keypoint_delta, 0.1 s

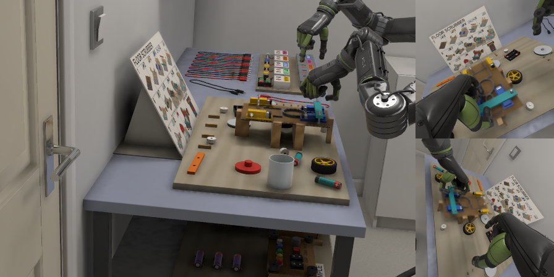R 351 407 1958, 0 100 0, -78 0 -63, 50, tips 15 3 125, 15 91 125, 6 44 74, -10 40 66, -22 39 59. L 346 490 1748, 4 97 22, 99 -1 -12, 19, tips 17 -23 107, 17 -71 108, 6 -44 72, -10 -40 63, -21 -39 57. Base. Camera 1453, 2 34 94, 100 -6 0

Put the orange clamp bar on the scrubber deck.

R500500500503500503496500497t500500500i500501500m500500500r500500500l500499499 L500500500t500500500i500500500m500500502r500500503l500499503
